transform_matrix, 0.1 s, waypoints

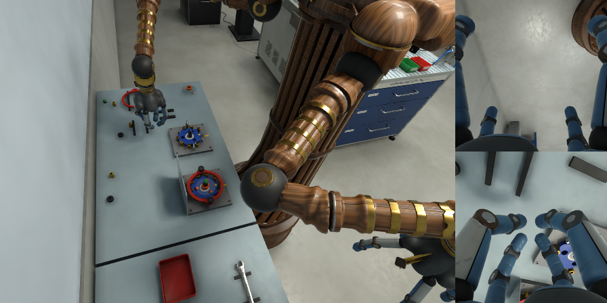R 575 -261 940, 0 1 -100, -81 58 1, 27, tips 0 -23 179, 23 0 179, -1 23 179, -23 0 179. L 212 686 1111, 0 0 -100, 50 -87 0, 195, tips 0 110 179, 110 0 179, 0 -110 179, -110 0 179. Base. Camera 745 600 1763, -37 -53 -77, -87 48 9
right matrix: -0.582 -0.813 -0.004 0.575 -0.813 0.582 0.006 -0.261 -0.002 0.007 -1.000 0.940; gripper: 0.027; thumb: 0.000 -0.023 0.179; index: 0.023 0.000 0.179; middle: -0.001 0.023 0.179; ring: -0.023 0.000 0.179
left matrix: 0.868 0.497 0.001 0.212 0.497 -0.868 0.002 0.686 0.002 -0.001 -1.000 1.111; gripper: 0.195; thumb: 0.000 0.110 0.179; index: 0.110 0.000 0.179; middle: 0.000 -0.110 0.179; ring: -0.110 0.000 0.179
base: 0.000 0.000 0.000

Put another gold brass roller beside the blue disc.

right matrix: -0.677 -0.736 0.003 0.654 -0.736 0.677 0.003 -0.350 -0.004 0.000 -1.000 0.939; gripper: 0.026; ring: -0.023 0.000 0.178
left matrix: 0.868 0.497 0.001 0.211 0.497 -0.868 0.002 0.687 0.002 -0.001 -1.000 1.111
base: 0.000 0.000 -0.001
